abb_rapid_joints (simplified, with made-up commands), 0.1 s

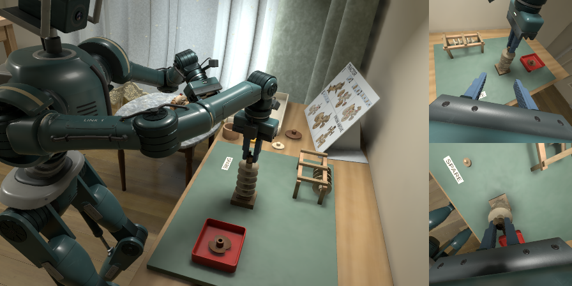R joints 96 2 -85 53 -88 98 161, 558 -2 1027, -1 0 -100, 94 -34 0, 18. L joints 46 52 -30 134 -115 74 22, 447 132 1074, 60 -54 -59, -66 -75 1, 60. Torso joints 383. Base. Camera 520 -787 1527, -7 85 -51, 99 13 7
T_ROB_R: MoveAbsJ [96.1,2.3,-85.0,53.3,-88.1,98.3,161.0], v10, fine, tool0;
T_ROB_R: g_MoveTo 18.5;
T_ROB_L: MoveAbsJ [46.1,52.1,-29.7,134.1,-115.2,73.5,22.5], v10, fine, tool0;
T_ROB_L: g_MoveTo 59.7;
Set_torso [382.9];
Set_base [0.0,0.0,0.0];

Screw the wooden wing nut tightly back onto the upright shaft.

T_ROB_R: MoveAbsJ [96.2,2.0,-85.1,53.0,-88.2,98.5,158.9], v20, fine, tool0;
T_ROB_R: g_MoveTo 0.3;
Set_base [-0.2,0.2,0.0];
